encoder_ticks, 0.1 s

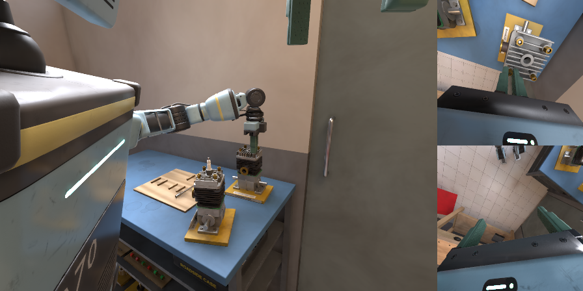R joints 143 19 -77 85 -53 115 -102, 358 -75 534, 0 0 -100, 0 100 0, 110. L joints 86 67 -56 78 79 -104 -28, 481 536 213, 0 1 -100, 58 81 0, 9. Torso joints 486. Base. Camera 236 -255 489, 12 95 -30, 99 -14 -4
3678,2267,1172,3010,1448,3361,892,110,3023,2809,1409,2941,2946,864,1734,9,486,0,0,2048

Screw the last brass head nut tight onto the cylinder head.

3678,2267,1173,3010,1448,3361,892,110,3026,2806,1407,2937,2946,860,1443,0,486,0,0,2048
